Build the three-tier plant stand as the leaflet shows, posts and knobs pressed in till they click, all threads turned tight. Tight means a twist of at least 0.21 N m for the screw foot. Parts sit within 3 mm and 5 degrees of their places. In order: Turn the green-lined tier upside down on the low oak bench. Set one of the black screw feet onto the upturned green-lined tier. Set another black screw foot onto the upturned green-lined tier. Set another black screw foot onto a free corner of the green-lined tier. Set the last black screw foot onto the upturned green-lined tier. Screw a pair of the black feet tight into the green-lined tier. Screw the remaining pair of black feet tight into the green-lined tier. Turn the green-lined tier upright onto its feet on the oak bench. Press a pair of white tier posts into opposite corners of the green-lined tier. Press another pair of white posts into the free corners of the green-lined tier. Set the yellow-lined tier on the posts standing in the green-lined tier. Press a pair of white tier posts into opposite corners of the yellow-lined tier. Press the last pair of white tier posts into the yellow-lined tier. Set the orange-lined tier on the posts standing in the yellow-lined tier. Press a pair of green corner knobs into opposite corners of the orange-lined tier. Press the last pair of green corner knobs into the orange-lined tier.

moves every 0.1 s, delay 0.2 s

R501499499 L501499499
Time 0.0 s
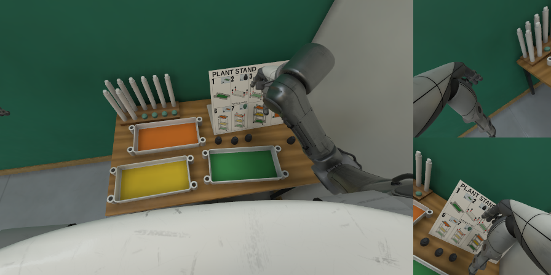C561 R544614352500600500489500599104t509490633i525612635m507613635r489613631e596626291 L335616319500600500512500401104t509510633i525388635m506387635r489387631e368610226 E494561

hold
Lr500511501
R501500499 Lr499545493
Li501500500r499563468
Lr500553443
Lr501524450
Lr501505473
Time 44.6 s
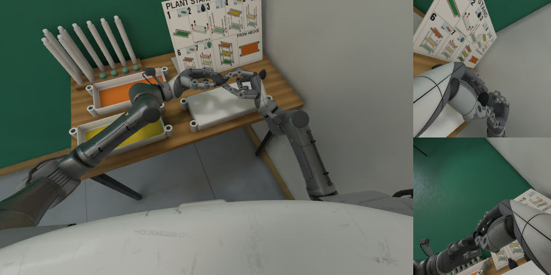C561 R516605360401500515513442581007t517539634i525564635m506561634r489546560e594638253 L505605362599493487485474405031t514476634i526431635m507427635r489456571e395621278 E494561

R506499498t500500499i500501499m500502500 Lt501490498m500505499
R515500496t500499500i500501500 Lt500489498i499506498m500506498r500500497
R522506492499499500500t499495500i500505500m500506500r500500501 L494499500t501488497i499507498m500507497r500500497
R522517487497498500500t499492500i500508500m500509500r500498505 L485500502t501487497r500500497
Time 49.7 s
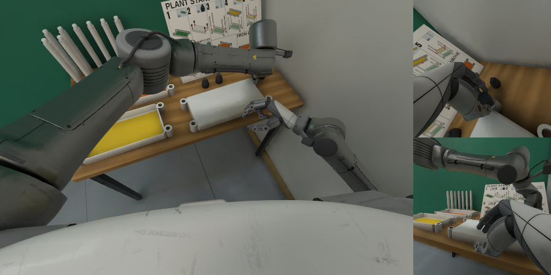C561 R535626336424565504465454581027t515529634i525572635m507573635r489543571e625619238 L551628399503600500476500403026t515473634i526431635m506429635r489454560e467562328 E494561

L498504499500515500500t498483495e491499502
L498502499500520500500t498482496
L498502499500521500500t498482495
L498502499500521500500t498482495
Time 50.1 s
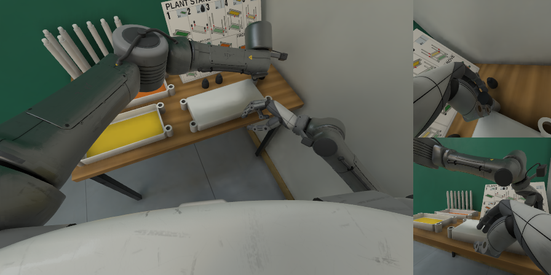C561 R535626336424565504465454581027t515529634i525572635m507573635r489543571e625619238 L551629399503600499460501408026t515473634i526431635m506430634r489454560e464561329 E494561

L498502499500519500500t498482495m500508497
L498502500500512500500t498482495
L498502500500505500500t498482495
Lt498482495
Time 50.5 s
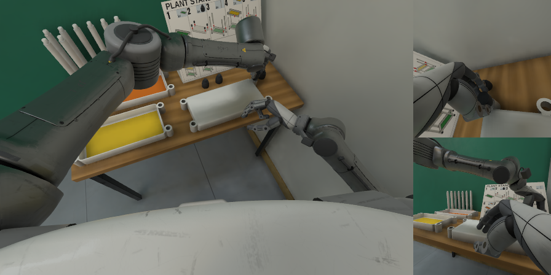C561 R535626336424565504465454581027t515529634i525572635m507573635r489543571e625619238 L551629399503600499439501421026t515473634i526431635m506430634r489454560e462560330 E494561

Lt498481495
R501499500 Lt498486497i499506498m500506498
R507500503501503500500 L498502499500501500500t499495499i500502499m500502499
R516501506502507500500 Lt500501500i500499500m500499500
R525502510504512500500
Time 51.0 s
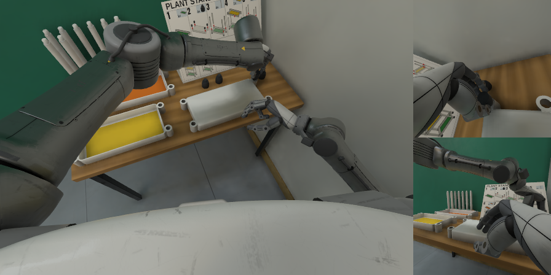C561 R536626336424565504465454581027t515529634i525572635m507573635r489543571e626618238 L551629399503600499438501422027t515474634i526431635m506430634r489454560e462560330 E494561

R533502513505515500500 L499499499t500501500i500499500m500499500
R538503514505517499500 L499488499500499500500t500501500m500499500
R541503515506518499500 L497478498499499499500t500503500i500497500m500497500
R541503517506519499500 L492474496497497496500t499506500i499491500m500492500r500501503
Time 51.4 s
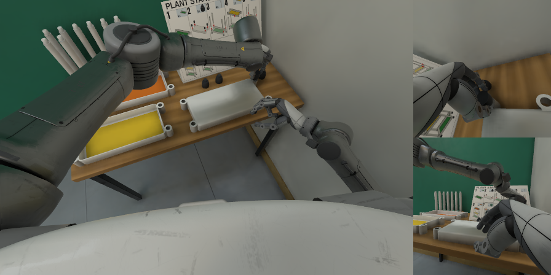C561 R547627342426564521479449584027t515529634i525572635m507573635r489543571e622620229 L551629399503600498437501422030t514475634i526429635m506428634r489454560e461560330 E494561

R541503518506520499500 L485479493494495492500i499490500m500491501r500501506e472490506
R541504519506520499500 L479485491491493487500r500501506
R539503522506519497500 L476491490490493485500t500500501r500501506
R532502529506517494500 L475494489489492484500t500499500r500501505
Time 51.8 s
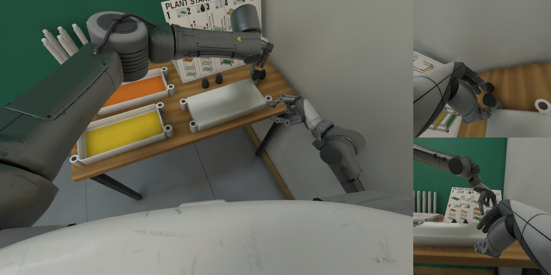C561 R565628350435562544501443582027t515529634i525572635m507573635r489543571e612626222 L547620397511599494442501419044t513481634i526420635m506420635r489455564e450556332 E494561

R521501536505513490500 L475495489488492484500t500499500r500501504
R499498538501505486500e471521543 L474495489488492484500
R478495535498497484500 L475495489489492484500
R464493529496491485500 L474495488489492484500
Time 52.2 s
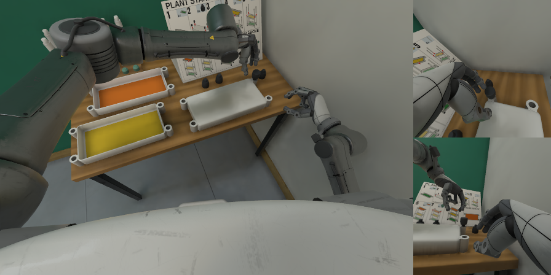C561 R577630363451563560511436576028t515529634i525572635m507573635r489543571e599635232 L539617392534592482452501412045t514480634i525419635m506419635r489456570e432562331 E494561

R460492523495488486500 L474496487489492485500
R458492519494487487500 L474496487489492485500
R457493517494486487500 L474496487489493484500
R457493517494486488500 L473495486489493483500
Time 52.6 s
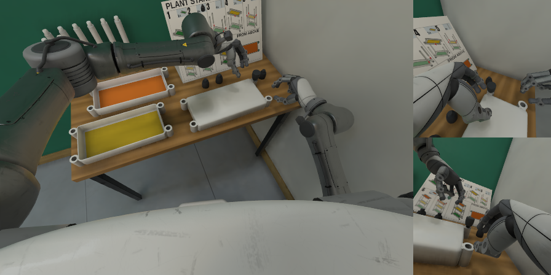C561 R563628374459576550488441580028t515529634i525572635m507573635r489543571e601635251 L530615387556579475462497407045t514480634i525419635m506419635r489456571e415571326 E494561

R457492517493485488500 L472495485490492483500e464520479
R457492516493485489500 L471495484490492484500e465519477
R457493516494486489500 L470495484490493484500
R456493516494486489500e492482557 L469495483490493483500
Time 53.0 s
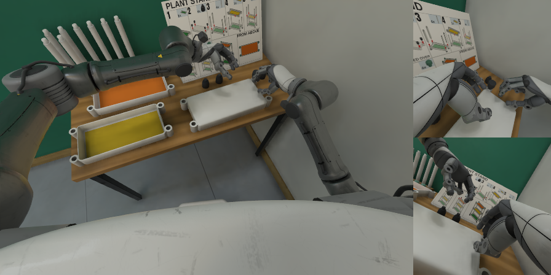C561 R546627381465587535462453580028t515529634i525572635m507573635r489543571e604630273 L519613382575560472472492404045t514480634i525419635m506419635r489456571e401580317 E494561

R456493516494486488500e488479559 L468495482490493483500
R456493516493485488500e484475558 L466495481491493483500
R456493516493485488500 L465493480491493483500
R455493516494486489500 L464493479491493482500
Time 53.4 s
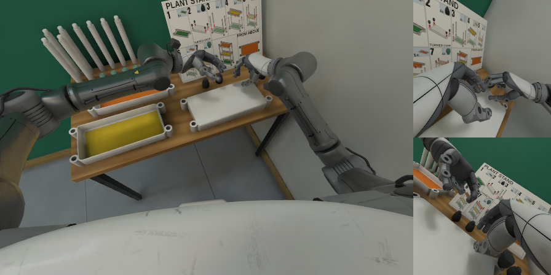C561 R530625386473594522443466574028t515529634i525572635m507573635r489543571e602624290 L509610376588540474478485404045t514480634i525419635m506419635r489456571e390587307 E494561

R456493516494486489500 L466494478491493482500
R457493516494486489500 L471494479492494484500
R459495515494487489500 L480495481493495486500
R465502512496489491500 L497496487496497491500
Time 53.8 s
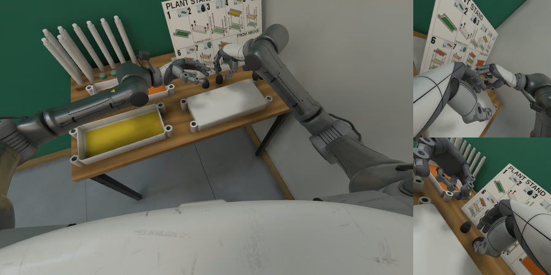C561 R511623393488599507422486561028t515529634i525572635m507573635r489543571e588609317 L493607367598511482485477404045t514480634i525419635m506419635r489456571e377596287 E494561

R473509509497491493500 L512498492
R486515505 L514498496
R496516502 L507499498
R501511499500500500500
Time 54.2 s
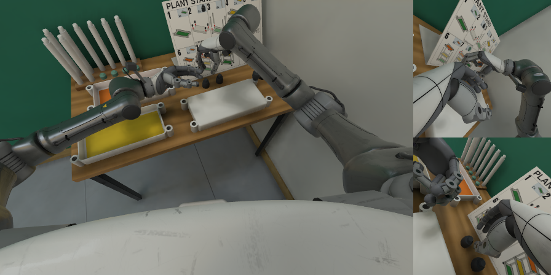C561 R499625397499600501414499550028t515529634i525572635m507573635r489543571e579602326 L492605363599500485486474405045t514480634i525419635m506419635r489456571e378602282 E494561

hold
hold
hold
hold
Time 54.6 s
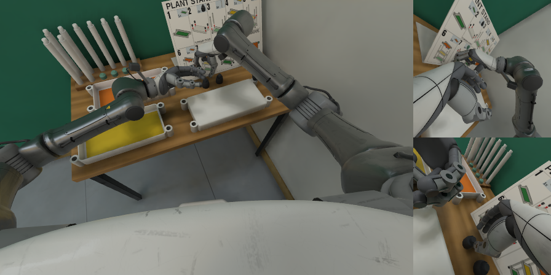C561 R498629398500600500413500549028t515529634i525572635m507573635r489543571e577603325 L494605363599500485486474405045t514480634i525419635m506419635r489456571e379603282 E494561

hold
R501499499 L502499499
R502499499 L503499499
hold
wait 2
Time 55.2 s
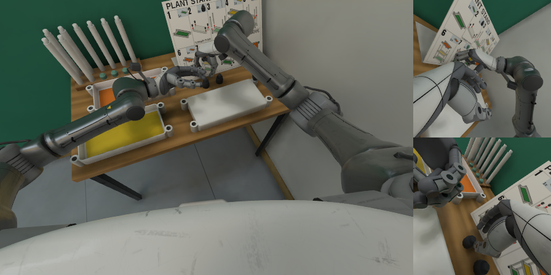C561 R498629398500600500413500549028t515529634i525572635m507573635r489543571e577603325 L494605363599500485486474405045t514480634i525419635m506419635r489456571e379604282 E494561

R500504499
R500509499t500501500i500499500m500499500
R500513499t501504500i500496500m500496500
R499513499i500496500
R499512499i500495500m500496500
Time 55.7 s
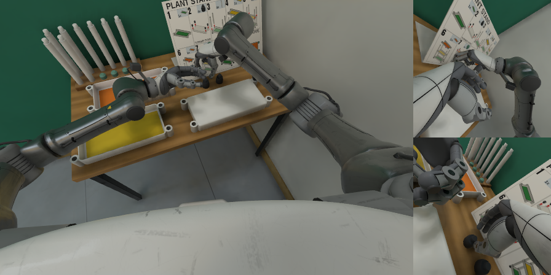C561 R498632398500600500413500549027t515529634i525572635m507572635r489543571e577604324 L494605363599500485486474405045t514480634i525419635m506419635r489456571e379604282 E494561

R500509499t500503500i500495500m500496500
Ri500495500m500496500
R501501499t500503500i500495500m500496500
Rt500503500i500495500m500496500
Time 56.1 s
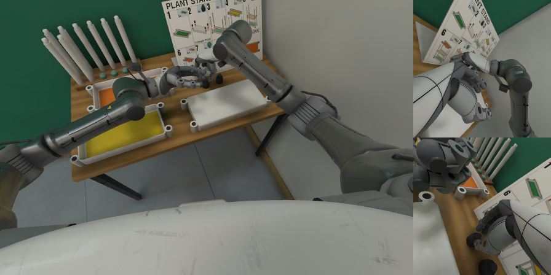C561 R498636397500600500413500549016t516534634i526565635m507567635r489543571e577606323 L494605363599500485486474405045t514480634i525419635m506419635r489456571e379604282 E494561

Rt500503500i500495500m500496500
Rt500499500i500500499m500496500
Ri500500499m500495500
R500500499t500499500m500498500
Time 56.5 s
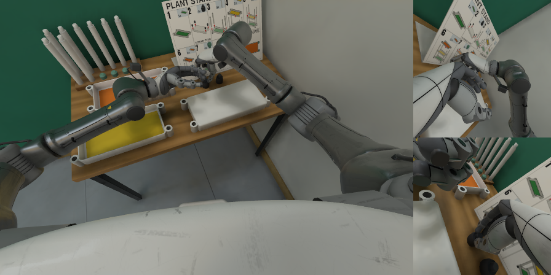C561 R498637397500600500413500549010t516535634i526561636m507562635r489543571e577606323 L494605363599500485486474405045t514480634i525419635m506419635r489456571e379604282 E494561

R500498499t501508498i499495499m499499499r500500499
R500489499t501514497i499493499m499497498r500500497
R501479499500500501500t501511497i499495499m500498498
R504472497501501503500t501510497i499494498m500496498r500500497
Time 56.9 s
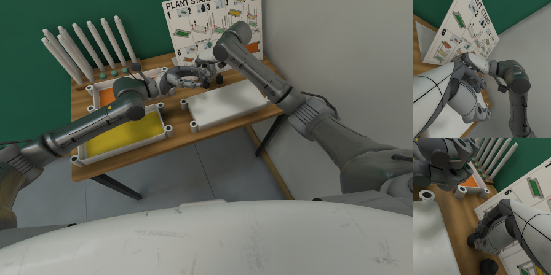C561 R498636397500600500413500549009t516535634i526560635m507561635r489543571e577605324 L494605363599500485486474405045t514480634i525419635m506419635r489456571e379604282 E494561

R508472493501503506500t501511497i498492497r500500497
R514480487501505511500t501512497i498491497m500495498r500500497
R519490482501506514500t501514495i498490496m500494497r500500497
R522498479502507517500t501516494r500501497
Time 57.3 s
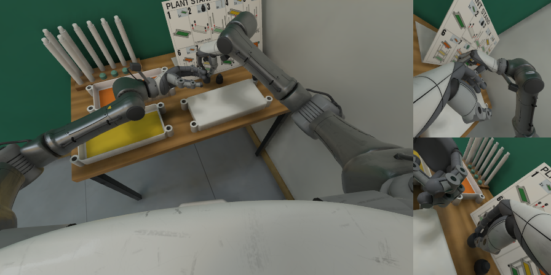C561 R499626396494600501414494551007t516537634i526561636m507560635r489543567e582606322 L494605363599500485486474405045t514480634i525419635m506419635r489456571e379604282 E494561

R523501478503508518500t501518494i497489496m499493497r500501497
R524503477502508519500t501518494r500501497
R524503477502508518500t501517494r500501498
R524503477502508518500t501517494i497488495r500501498e512529449
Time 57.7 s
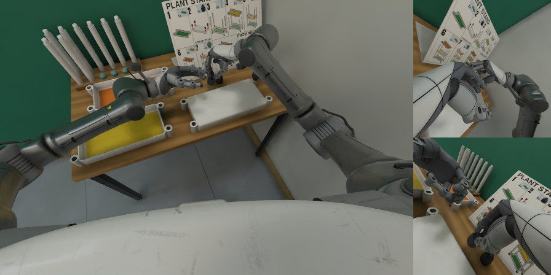C561 R507625388471596506424473559006t516538634i526560636m507560634r489544563e593618305 L494605363599500485486474405045t514480634i525419635m506419635r489456571e379604282 E494561

R523503477503508519500t501517494r500501499e509528448
R522503477502508519500t501517494m500494497r500502499e507524448
R521503478502508519500t501517494
R519501478501507519500t501517494
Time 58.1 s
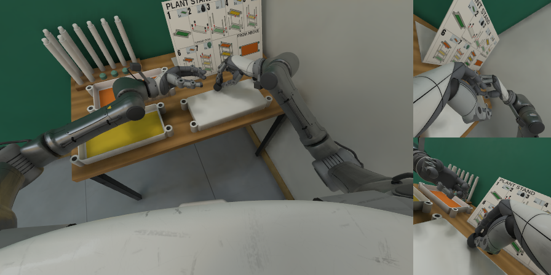C561 R516625379449585514441454566006t516538634i526560636m506559634r489546561e598629284 L494605363599500485486474405045t514480634i525419635m506419635r489456571e379604282 E494561

R517499479501506519500t501517494 L500500499
R514496482500505519500t501517494
R511494483499504520500t500517494
R507491485498503520500t500517494
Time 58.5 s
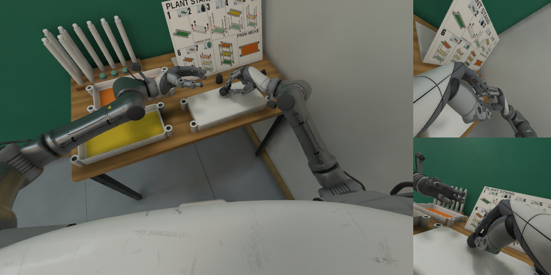C561 R523625371430568520462440570006t516538634i526560635m507559634r489547560e600634266 L494605363599500485486474405045t514480634i525419635m506419635r489456571e379604282 E494561

R505489486497502520500t500517494
R502486488497500520500t500517494e493506484
R500485489496499520500t500517494
R498483490496499520500t500517494m500495497
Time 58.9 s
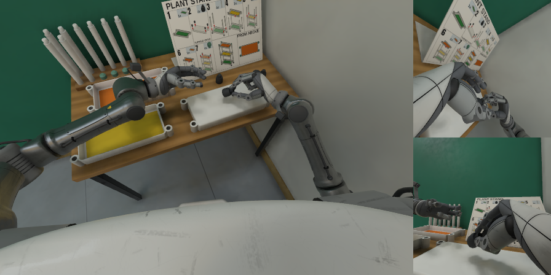C561 R526620366414547521482435573006t516538634i526560635m507559634r489547560e599636256 L494605363599500485486474405045t514480634i525419635m506419635r489456571e379604282 E494561

R496483490496499520500t500517494
R495482491496498520500t500517494i497488495
R495483492496498519500t500517494
R492484493496498517500t500517494
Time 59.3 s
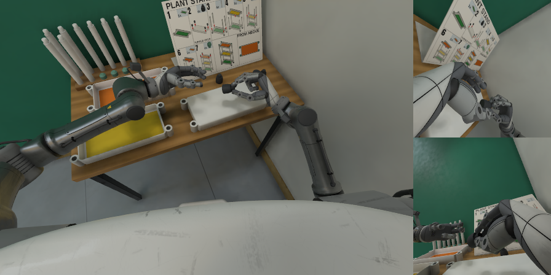C561 R524612362404523518500436577006t516538634i526560636m507560634r489547560e593639251 L494605363599500485486474405045t514480634i525419635m506419635r489456571e379604282 E494561

R487487494497498515500t500517494i498487495
R483491497498499510500t500517494
R483496500t500517494
R488498501t499517494
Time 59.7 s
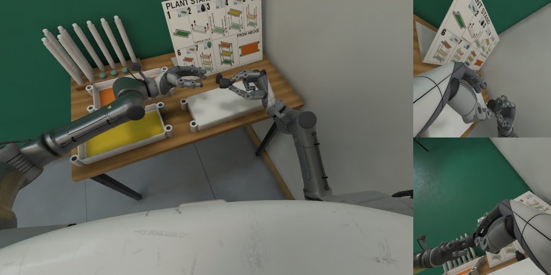C561 R521606360401503515511442580006t516538634i526560635m507560634r489547560e587641250 L494605363599500485486474405045t514480634i525419635m506419635r489456571e379604282 E494561

Rt499517494m499495498
Rt499517494
Rt499517494
Rt499517494m500495498 L502499499
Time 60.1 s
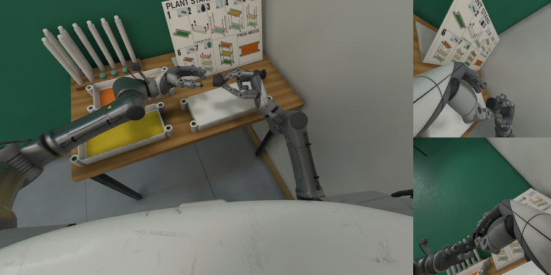C561 R516605360401500515513443581006t516538634i527560635m506560634r489547560e584642250 L494605363599500485486474405045t514480634i525419635m506419635r489456571e379604282 E494561

Rt499517494 L509501498500499498500
Rt499517494 L516502496500498497500
Rt499516494 L520501495499498497500
Rt499516494 L519500496499499498500t500499500i500501500m500502500
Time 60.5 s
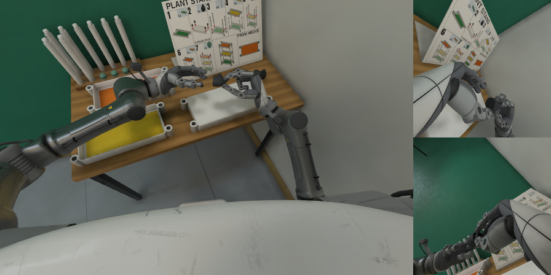C561 R516605360401500515513443581006t516538634i527560635m506559634r489547560e584642250 L496606363599498486486474404045t514480634i525419635m506419635r489456571e383609281 E494561

Rt499516494i496487494 L516499497t501495500i500504500m500505500
Rt499517494 L512499498
Rt499517494m500496498 L508499498i500504500m501505500
Rt499517494 Lt501497500i500504500m501505500
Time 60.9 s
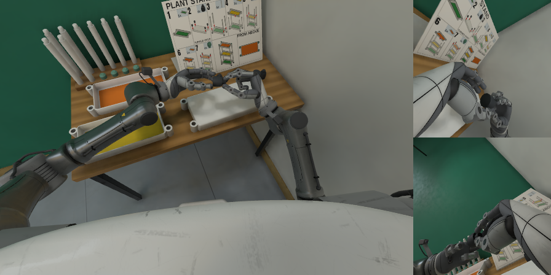C561 R516605360401500515513443581006t516537634i526560635m506559634r489547560e583642250 L503606362599496487487473405040t514477634i525421635m506422635r489456571e390616280 E494561

Rt499517494 L501499499t501497500m500505500
Rt499517495 Lt501496500i500504500m500505500
Rt499517495 Lt500502500i500504500m500505500
Rt499517494 Lm500501500
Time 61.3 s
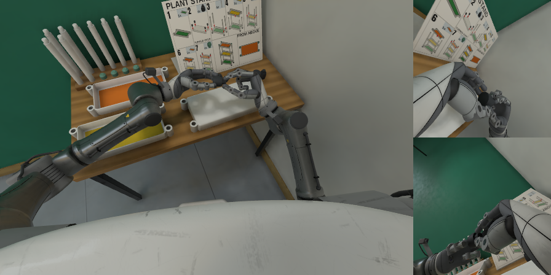C561 R516605360401500515513443581006t516537634i525560635m507559634r489547560e584642250 L505606362599496487487473405032t514475634i525426635m507428635r489456571e391617280 E494561

Rt499517494 L501499499i500504500m500500499
Rt499513496i498490496m500497499 Li500504500
Rt500504499i499497499m500499500
R500499499499500500500t500499500i500501500m500501500 Lt500495500i500501500m500502500
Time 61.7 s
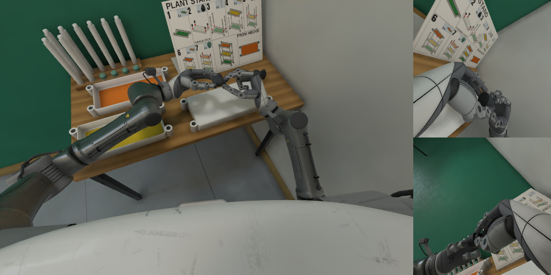C561 R516605360401500515513443581006t516537634i525560635m507559634r489547560e584642250 L505606362599496487487473405031t514477634i526430635m507429635r489456571e392617280 E494561

Lt501489498i499503499m500505499r500500498
R502499499500500500500t500499500i500501500m500501500 Lt501490498m500504499r500500497
R511499498m500501500 Lt500491498i499504498m499504498r500500497
R520500498500500499500t500497500i500502500m500504500 L499499499t500490498i499506498m499505498r500500497
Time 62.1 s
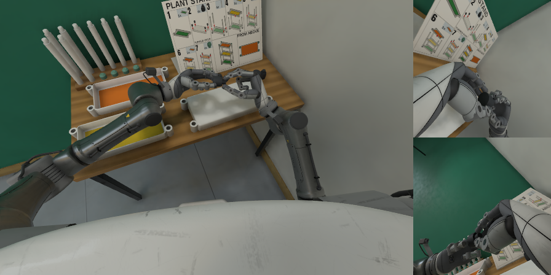C561 R516605360401500515512443582009t516535634i526562635m507560635r489547560e584642250 L505606362599496487487473405028t514475634i525431635m507430635r489456570e392617280 E494561

R523502503499502494500t499494500i500508500m500509500r500499503 L490499500t500487497m500506498r500500497
R519503510497504488500t499493500i500510500m500511500r500497506 L481500502501499501500t500487497r500500497
R514503515495506484500t499496500r500497507e528489512 L476501503500499506500t500487497i499507498m500506498r500499497
R511503517494507483500m500504501r500498507e513494513 L478501503500499512500t500487497r500499497
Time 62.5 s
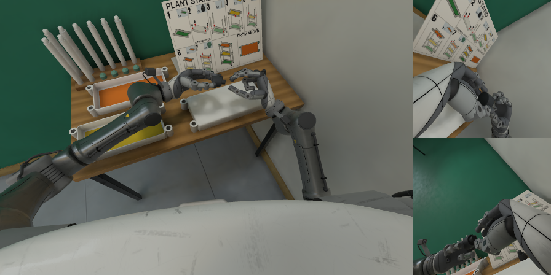C561 R524606361402505517511443582019t515531634i526567635m507567635r489546562e592639250 L502606362599496487487474404027t515474634i525431635m507430635r489456566e388615279 E494561

R510503518494507482500r500499505e497500515 L482501502500499517500t500487498r500499497
R509504519494507482500 L486502501500499519500t500487498r500499497
R510504520494508482500 L488502502500499520500t500485496i499508498m500508497
R510504521494508482500r500500501 L489501502500498520500t500483496i499509498r500499499
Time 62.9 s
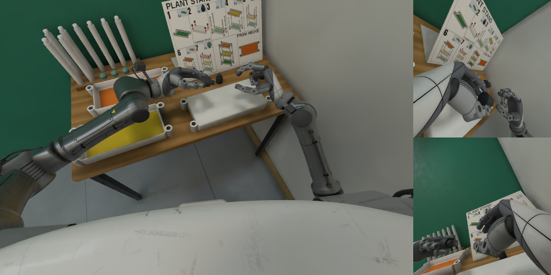C561 R529609368408531523505448585028t515528634i526572635m507573636r489543570e594638256 L494608363598514489493471404027t515474634i525431635m507430635r489455562e382608281 E494561

R511504521494507481500 L489501501500498520500t500481495i499510498m500509497
R512504521493506481500 L490501501500499520500t500481495i499510497e494476518
R514503521493506482500 L491501501500499520500t500481495e496475520
R515504522492506482500 L492501501500498520500t500481495e499477520
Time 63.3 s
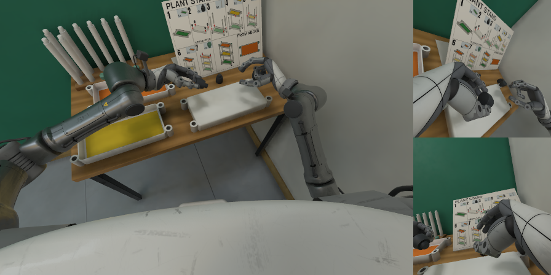C561 R533612377421555528501455589028t515528634i526572635m507573636r489543571e591637267 L489610364591540491504470405027t515474634i526431635m507430635r489454560e379600286 E494561

R516504523492506482500 L492501501501498520500t500484496i499507498m499508497
R517503524491505482500 L493501501501498520500t500482496i499508498m499509497
R519503524491505482500 L494501501501499520500t500484496m499508497
R520503525491505482500 L495501501501499520500t500483496
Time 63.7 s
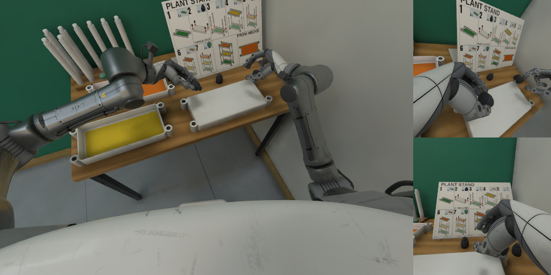C561 R540615387440576526498466594028t515528634i526572635m507573636r489543571e594632280 L485612365576564494515473405027t515474634i526431635m507431635r489454560e379592294 E494561

R521504525490505482500 L495500501501498520500t500481495i498509497m500509496
R521504525490505483500 L496500500501498520500t500481495
R520504525490505483500 L496501500501498520500t500481495
R520504525491505483500 L496502501501498520500t500481495e518480524
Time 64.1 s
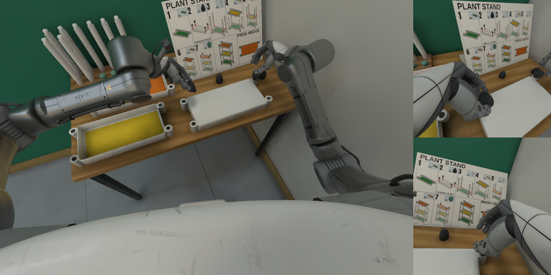C561 R548618396460589519497478597028t515528634i526572635m507573636r489543571e597625292 L482613365559581496523478405027t515474634i526431635m507431635r489454560e382586300 E494561

R520503525491505482500 L496502501501498520500t500481495m499509497
R519505524491504483500 L495502501501498520500t500481495
R516509520492504486500 L496502500501498520500t500481495
R512515515494503489500 L496504500501498520500t500481495
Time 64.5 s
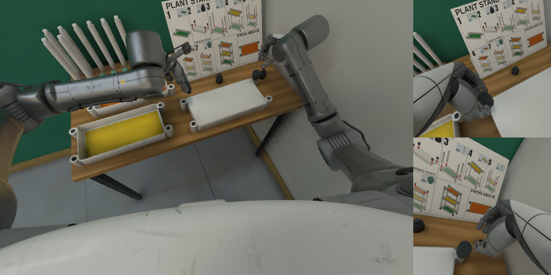C561 R559621407487599507501493600028t515528634i526572635m507573636r489543571e597612309 L479615366531595499532488406027t515474634i525431635m507431635r489454560e390578311 E494561

R507518508497502493500 L497508500501499518500t500481495
R502517502 L497514500500499514500t499481495
R499511499 L498518500500499508500t499481495
L499518499t499481495e505504501
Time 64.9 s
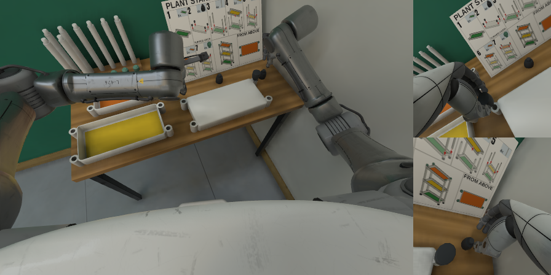C561 R563627413500600499504501600028t515528634i526572635m507573636r489543571e595610312 L476618366505600500535498407027t515474634i525431635m507431635r489454560e398575317 E494561

L499511499t499481495e501503499
Lt499481495
Lt499481495
R500499499 Lt499481495
